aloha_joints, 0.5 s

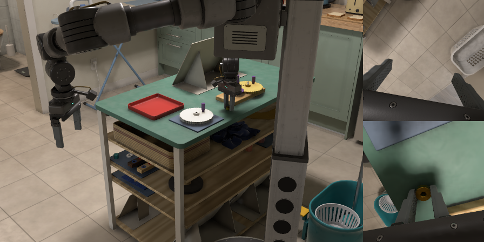R joints 23 71 -101 101 -15 -28 -133, 159 -485 22, 0 0 -100, 80 -60 0, 25. L joints 82 34 -105 82 -70 -3 138, 558 299 234, 0 0 -100, 0 100 0, 110. Torso joints 947. Base. Camera -56 1351 846, 21 -87 -44, -97 -23 -1
[1.438, 0.593, -1.836, 1.427, -1.220, -0.061, 2.408, 1.00, 0.403, 1.243, -1.761, 1.766, -0.254, -0.487, -2.313, 0.23, 0.947, 0.000, 0.000, 0.000]

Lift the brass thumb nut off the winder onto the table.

[1.438, 0.593, -1.836, 1.427, -1.221, -0.061, 2.409, 1.00, 0.392, 1.221, -1.762, 1.739, -0.241, -0.487, -2.316, 0.37, 0.947, 0.000, 0.000, 0.000]
